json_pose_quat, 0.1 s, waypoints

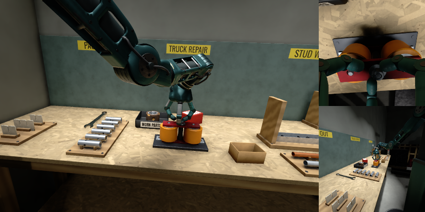R 495 290 95, 0 0 -100, 59 -81 0, 30, tips 0 -23 136, 20 12 137, -21 12 137. Base. Camera 254 -263 335, 26 92 -28, 97 -26 4
{"arm": {"position": [0.495, 0.290, 0.095], "rotation": [0.000, 0.951, 0.310, 0.002], "gripper": 0.030, "thumb": [0.000, -0.023, 0.136], "index": [0.020, 0.012, 0.137], "middle": [-0.021, 0.012, 0.137]}, "base": [0.000, 0.000, 0.000]}

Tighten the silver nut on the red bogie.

{"arm": {"position": [0.493, 0.278, 0.095], "rotation": [0.000, 0.956, 0.294, 0.002], "gripper": 0.029, "index": [0.021, 0.011, 0.137], "middle": [-0.020, 0.012, 0.136]}, "base": [0.000, 0.000, 0.001]}
